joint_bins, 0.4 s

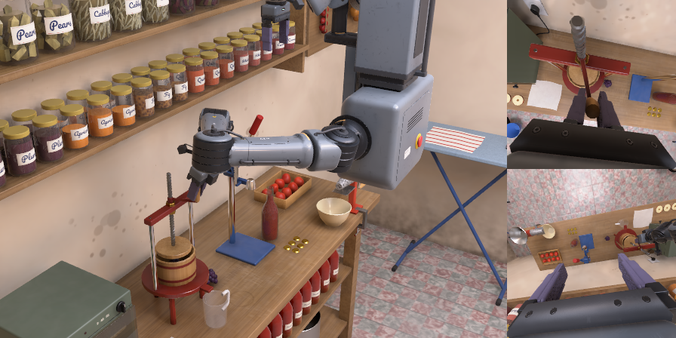R joints 158 7 -139 73 79 110 -64, 390 -41 1765, 0 0 -100, 0 100 0, 94. L joints 103 55 -105 119 -72 -16 -28, 503 259 1334, 39 -1 -92, -1 -100 0, 24. Torso joints 752. Base. Camera -547 1627 2267, 47 -77 -44, -85 -52 0

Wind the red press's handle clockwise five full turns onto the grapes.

128 128 128 128 127 128 127 255 132 160 122 107 141 137 75 57 128 128 128 128
